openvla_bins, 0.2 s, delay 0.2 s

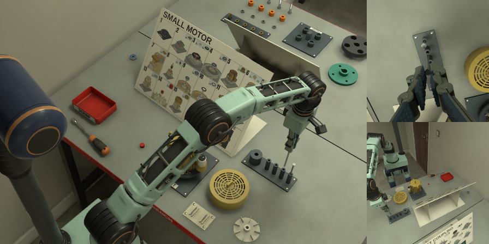R 352 75 1537, -1 63 78, -63 60 -49, 9. Base. Camera 1458, 1 -62 -78

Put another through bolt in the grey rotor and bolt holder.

128 134 135 129 128 127 0 128 128 128
